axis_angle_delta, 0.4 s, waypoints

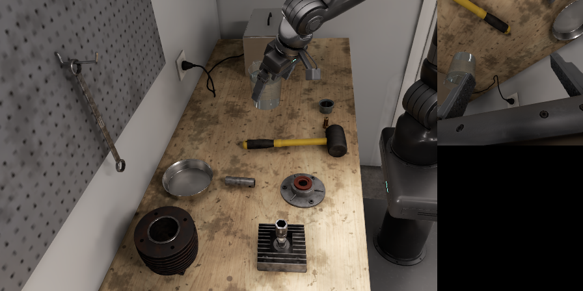R 481 161 1152, 34 -21 -92, 52 86 -1, 110. Camera 381 945 1658, 24 -71 -66, -97 -22 -12

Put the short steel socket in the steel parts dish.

position: -0.9 1.7 -0.6; rotation: 0.51 -0.31 -0.80 5.6; gripper: 7.0
